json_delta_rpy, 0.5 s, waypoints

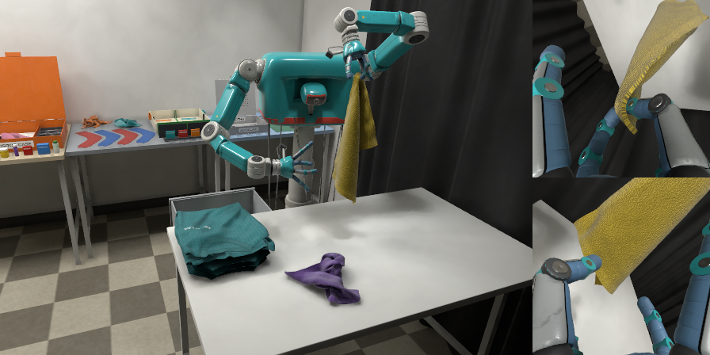R 419 -71 1077, 5 100 -1, 100 -5 0, 58, tips 0 -36 123, 96 0 109, 0 36 123, -93 0 111. L 423 79 1414, 45 19 -87, -65 -60 -47, 0, tips 0 7 119, 76 0 122, 0 -7 120, -83 0 119. Base. Camera 1773 -472 1615, -91 15 -39, 15 99 3

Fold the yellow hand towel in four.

{"right": {"position": {"x": -0.7, "y": -2.7, "z": -4.6}, "rotation": {"roll": 0.0, "pitch": 0.1, "yaw": -1.0}, "thumb": {"thumb_x": 0.0, "thumb_y": -0.1, "thumb_z": 0.0}, "index": {"index_x": 0.3, "index_y": 0.0, "index_z": -0.2}, "middle": {"middle_x": 0.0, "middle_y": -0.2, "middle_z": -0.1}, "ring": {"ring_x": -3.7, "ring_y": 0.0, "ring_z": -3.7}}, "left": {"position": {"x": 4.6, "y": -0.9, "z": -1.5}, "rotation": {"roll": -4.0, "pitch": 1.3, "yaw": 13.6}, "thumb": {"thumb_x": 0.0, "thumb_y": -14.9, "thumb_z": -10.8}, "index": {"index_x": -0.1, "index_y": 0.0, "index_z": 0.1}, "middle": {"middle_x": 0.0, "middle_y": 24.2, "middle_z": -19.6}, "ring": {"ring_x": -1.7, "ring_y": 0.0, "ring_z": -1.3}}, "base": {"forward": -0.1, "left": 0.0, "turn_left": 0.0}}
